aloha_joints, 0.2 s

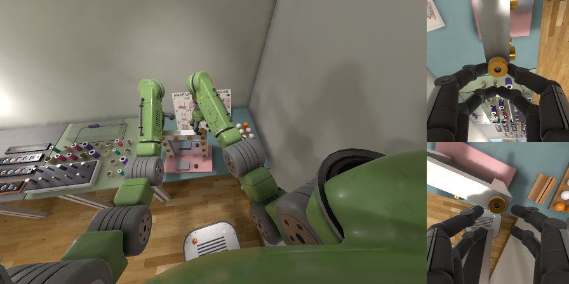R joints -11 11 83 16 126 140 -143, 572 -100 1106, 0 0 -100, 18 -98 0, 38, tips 19 -27 146, 18 27 147, -18 27 147, -18 -27 147. L joints -12 37 25 54 106 147 106, 650 134 1085, 9 22 -97, -94 35 -1, 21, tips 18 18 146, 18 -19 146, -18 -7 142, -18 7 142. Torso joints 828. Base. Camera 105 -20 1664, 55 -16 -82, -27 -96 0
[-0.214, 0.638, 0.436, 0.946, 1.844, 2.572, 1.850, 0.16, 0.018, 0.018, 0.146, 0.018, -0.019, 0.146, -0.018, -0.007, 0.142, -0.018, 0.007, 0.142, -0.197, 0.183, 1.440, 0.279, 2.204, 2.439, -2.496, 0.30, 0.019, -0.027, 0.146, 0.018, 0.027, 0.147, -0.018, 0.027, 0.147, -0.018, -0.027, 0.147, 0.828, 0.000, 0.000, 0.000]

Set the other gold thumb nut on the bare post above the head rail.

[-0.213, 0.640, 0.430, 0.948, 1.849, 2.567, 1.854, 0.05, 0.018, 0.017, 0.146, 0.018, -0.017, 0.145, -0.018, -0.007, 0.142, -0.018, 0.007, 0.142, -0.197, 0.184, 1.440, 0.279, 2.204, 2.439, -2.496, 0.30, 0.019, -0.027, 0.146, 0.018, 0.027, 0.147, -0.018, 0.026, 0.147, -0.018, -0.026, 0.147, 0.828, 0.000, 0.000, 0.000]
